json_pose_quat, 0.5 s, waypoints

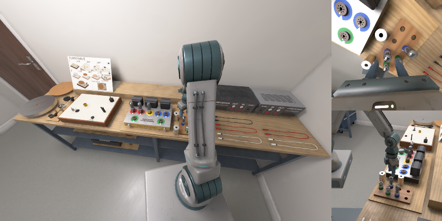R 483 -83 158, 0 0 -100, 35 -94 0, 46. Base. Head -10 48. Camera 1 136 759, 66 -11 -74, -17 -99 0
{"arm": {"position": [0.483, -0.083, 0.158], "rotation": [0.000, 0.984, 0.179, 0.000], "gripper": 0.046}, "base": [0.000, 0.000, 0.000], "head": [-0.172, 0.837]}

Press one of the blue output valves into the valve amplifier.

{"arm": {"position": [0.481, -0.087, 0.145], "rotation": [0.003, 0.982, 0.188, 0.000]}}
